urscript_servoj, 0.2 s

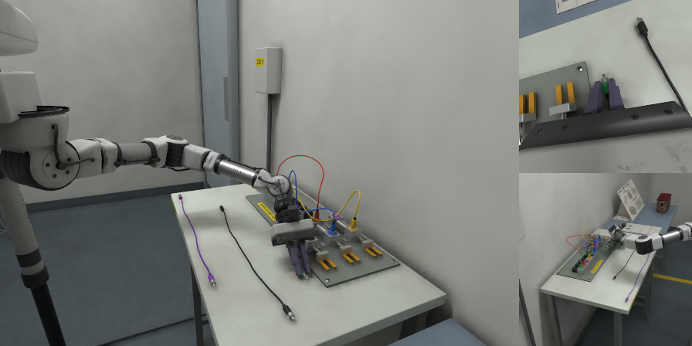R joints -43 82 101 91 -119 -52 -120, 771 -178 866, -4 -69 -72, -100 5 0, 13. Torso joints 675. Base. Camera 430 -699 1335, 37 87 -33, 92 -38 1
servoj([-0.7585, 1.4249, 1.7559, 1.5849, -2.0818, -0.9065, -2.0858])
rq_move(226)
set_torso([0.675])
set_base([0.000, 0.000, 0.0000])

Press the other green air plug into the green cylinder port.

servoj([-0.7573, 1.4246, 1.7571, 1.5838, -2.0821, -0.9088, -2.0861])
rq_move(255)
set_base([0.000, 0.000, -0.0001])
